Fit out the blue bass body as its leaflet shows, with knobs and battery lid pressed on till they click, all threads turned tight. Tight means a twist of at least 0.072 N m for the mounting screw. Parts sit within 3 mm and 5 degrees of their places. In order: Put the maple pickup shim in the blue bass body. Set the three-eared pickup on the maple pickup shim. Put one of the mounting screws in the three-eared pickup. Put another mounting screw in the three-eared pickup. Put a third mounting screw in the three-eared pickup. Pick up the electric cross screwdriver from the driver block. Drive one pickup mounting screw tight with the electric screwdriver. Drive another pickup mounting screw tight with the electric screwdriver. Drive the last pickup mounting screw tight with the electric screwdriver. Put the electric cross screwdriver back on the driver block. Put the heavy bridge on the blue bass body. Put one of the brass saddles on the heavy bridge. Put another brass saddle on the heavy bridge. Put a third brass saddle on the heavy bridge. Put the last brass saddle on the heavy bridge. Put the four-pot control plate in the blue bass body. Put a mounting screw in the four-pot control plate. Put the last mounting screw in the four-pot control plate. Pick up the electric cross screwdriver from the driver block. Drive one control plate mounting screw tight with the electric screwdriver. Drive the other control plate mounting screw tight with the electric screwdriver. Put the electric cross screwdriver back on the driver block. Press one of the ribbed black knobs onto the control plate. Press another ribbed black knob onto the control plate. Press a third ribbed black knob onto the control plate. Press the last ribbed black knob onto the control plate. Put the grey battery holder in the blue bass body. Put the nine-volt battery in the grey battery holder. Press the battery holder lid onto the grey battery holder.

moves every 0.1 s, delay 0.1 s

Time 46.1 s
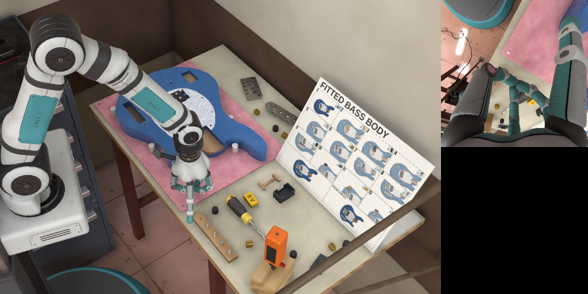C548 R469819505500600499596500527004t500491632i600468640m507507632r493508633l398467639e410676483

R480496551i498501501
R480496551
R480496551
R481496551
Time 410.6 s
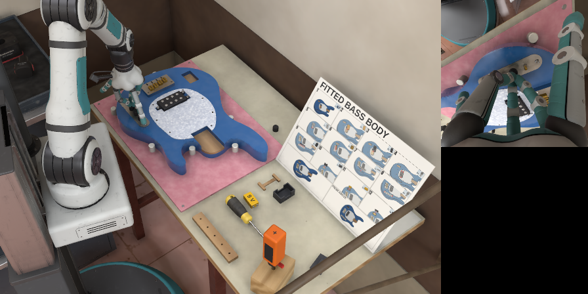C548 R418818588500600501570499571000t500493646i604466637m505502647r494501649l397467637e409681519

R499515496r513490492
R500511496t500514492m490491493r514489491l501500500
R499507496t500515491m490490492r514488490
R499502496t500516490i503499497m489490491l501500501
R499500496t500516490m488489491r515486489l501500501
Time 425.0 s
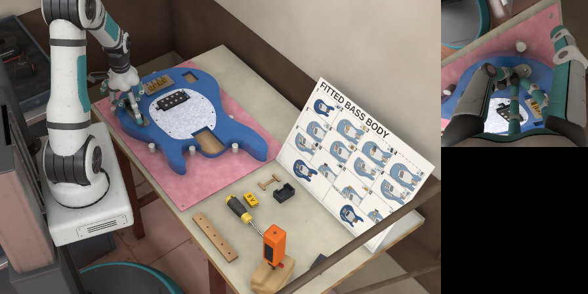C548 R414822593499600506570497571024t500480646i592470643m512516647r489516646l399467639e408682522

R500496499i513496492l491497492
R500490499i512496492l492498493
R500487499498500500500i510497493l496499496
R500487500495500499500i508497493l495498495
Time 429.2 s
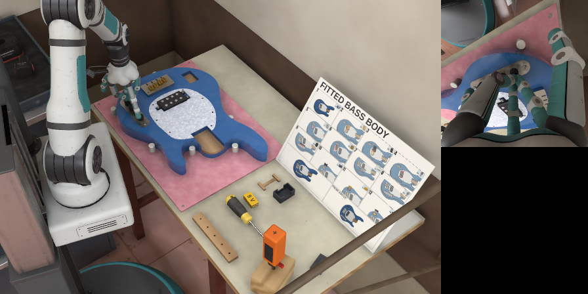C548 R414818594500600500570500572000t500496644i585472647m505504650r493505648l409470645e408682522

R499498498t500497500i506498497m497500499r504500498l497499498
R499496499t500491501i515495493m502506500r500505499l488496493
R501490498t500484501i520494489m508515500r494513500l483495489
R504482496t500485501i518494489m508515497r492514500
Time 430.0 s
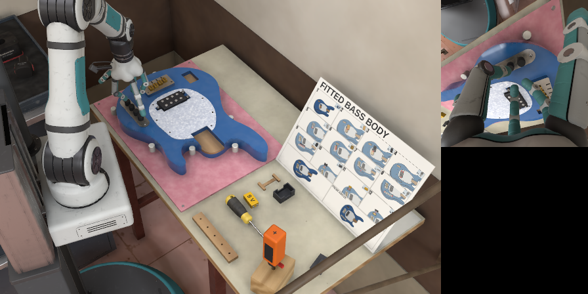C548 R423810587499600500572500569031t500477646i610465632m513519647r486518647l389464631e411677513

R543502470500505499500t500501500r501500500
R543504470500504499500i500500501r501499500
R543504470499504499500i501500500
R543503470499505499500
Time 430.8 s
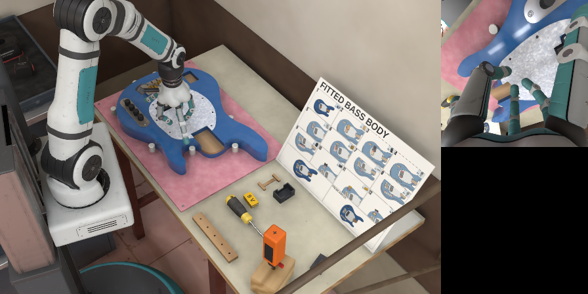C548 R461813561499600500581501559028t500478646i612464630m513518647r487518647l387463629e424675503

R543503470499505499500i500500499
R543503470499504499500
R542503470500504499500
R542504469500505499500
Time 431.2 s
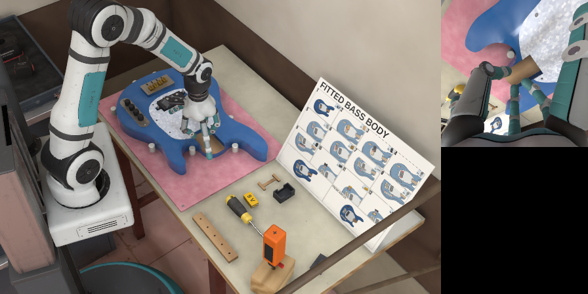C548 R482815546499600500585500552028t500478646i612464629m513518647r487518647l387463629e432677500

R543504470500505499500i500500501
R543503470500505499500
R542503470499505499500i500500501
R542503470499504499500
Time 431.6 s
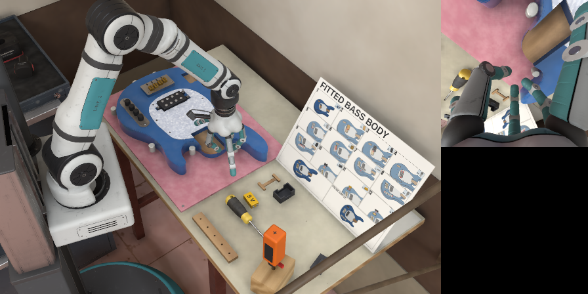C548 R499817535500600501589500546028t500478646i613463629m513518647r487518647l387463629e442680497

R542503470500504500500
R542503469500505500500i501500499
R542504469499505499500
R542504470499504499500
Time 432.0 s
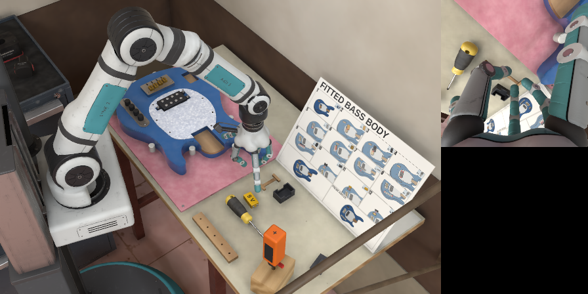C548 R520819520499600500592501539028t500478646i611464631m513518647r487518647l387463629e452685493

R542504471500504499500i502499498
R540506471500505499500
R532509476500504499500
R520510485500502500500
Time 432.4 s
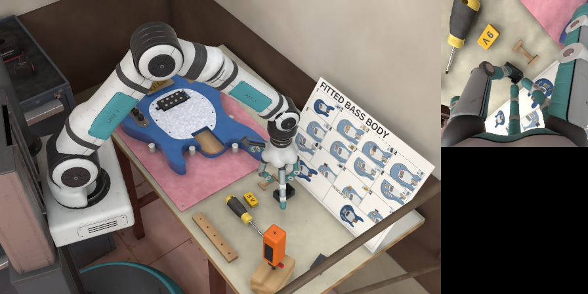C548 R536822509500600500594500534028t500478646i613463629m513518647r487518647l387463629e463693489

R509508493
hold
R500500499
hold
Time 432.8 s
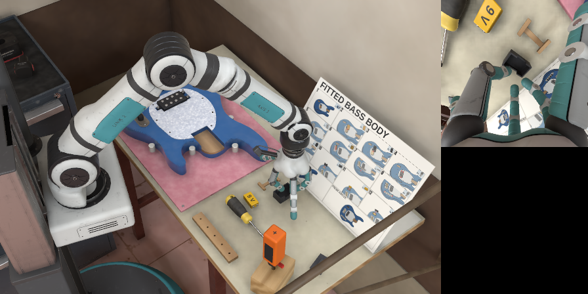C548 R540825507499600500594501533028t500478646i613463629m513518647r487518647l387463629e465695489

hold
Rt500482500m505507499r495507499
hold
Rt500481500m505507499r494507499
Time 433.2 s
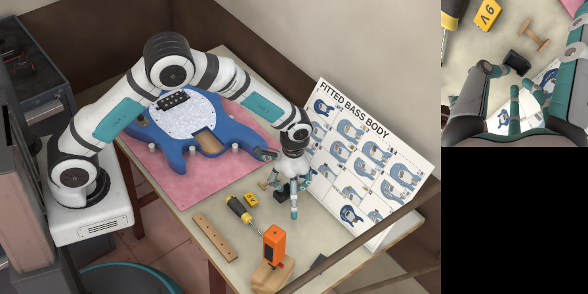C548 R540825507500600500594500533043t500465646i613463629m516522646r484522646l387463629e465695489

Rm506509500r494508501
Rm507510500
Rm507510500
Rm505508500
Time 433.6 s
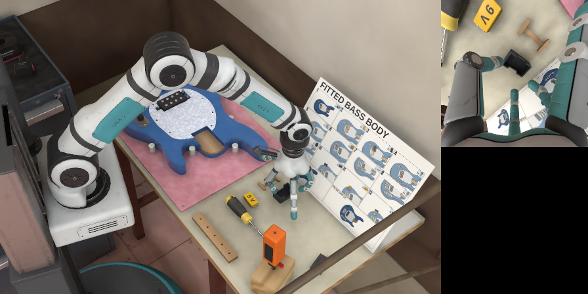C548 R540825507500600500594500533064t500455646i613463629m523532646r479529647l387463629e465695489

hold
hold
hold
R497509499
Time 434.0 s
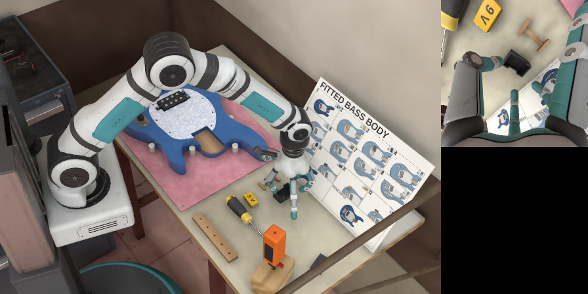C548 R540825507500600500594500533068t500455646i613463629m526536646r479529647l387463629e465695489

R496519499
R497520499
R498515499
R499507499
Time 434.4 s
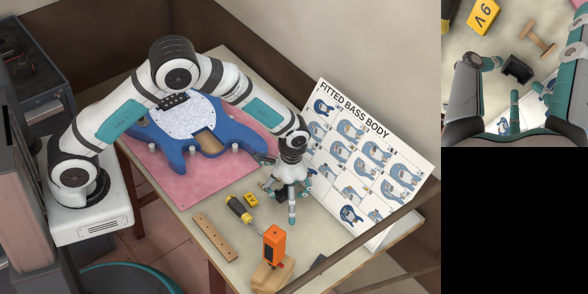C548 R539832507500600500594500533068t500455646i613463629m526537646r479529647l387463629e468698490

R499502499
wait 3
Rt500508500m498496501
hold
Rm497496501
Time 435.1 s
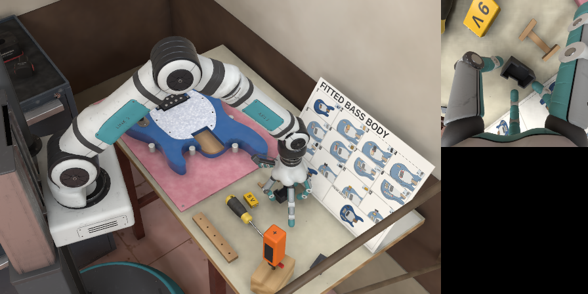C548 R539833506500600500594500533063t500461646i613463629m525534647r479529647l387463629e469699490

Rm496495500
Rm496495499
hold
Rm497495499
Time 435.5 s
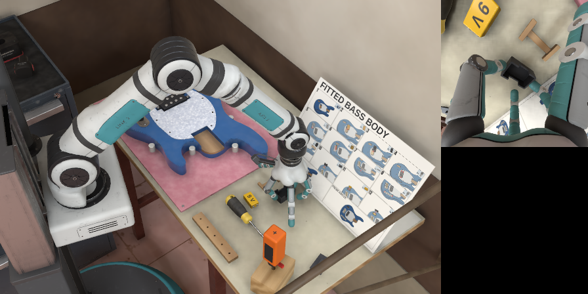C548 R539833506500600500594500533058t500463647i613463629m521530647r479529647l387463629e469699490

Rm497494499
Rt500502501m497493499
Rt500503500m497493498
Rt500505500m498493498
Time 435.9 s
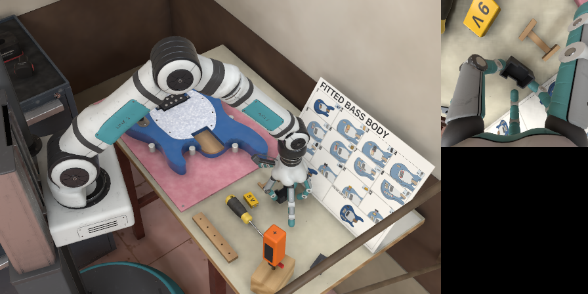C548 R539833507500600500594500533057t500462647i613463629m520528647r479529647l387463629e469699490

Rt500507499
hold
hold
R499487499
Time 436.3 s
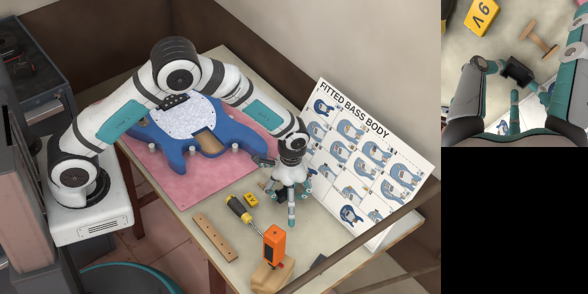C548 R539833506499600500594500533057t500463648i613463629m521528647r479529647l387463629e469699490

R498473501500501499500
R493463509500504499500
R487460519500507500500
R479469531500511500500
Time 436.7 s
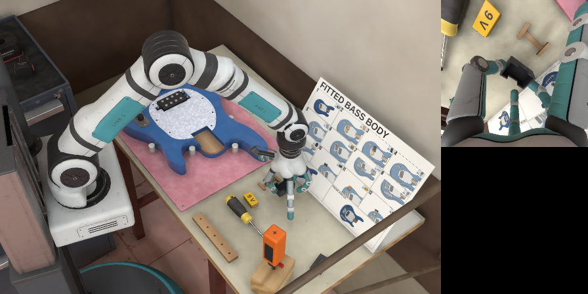C548 R537821509500600500596500529057t500463648i613463629m521529647r479530647l387463629e460691490

R473482540500515500500
R470491545500517501500
R470496546501518501500
R469498545501518500500
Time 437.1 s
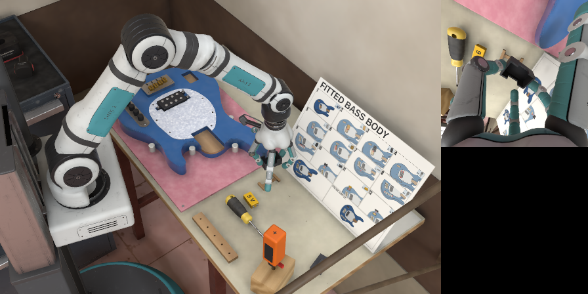C548 R525814528500600499600500506057t500463648i613463629m521529647r479530647l387463629e452686497

R469498545501517500500
R469498545501517500500
R469499545501517501500
R469499545501517501500
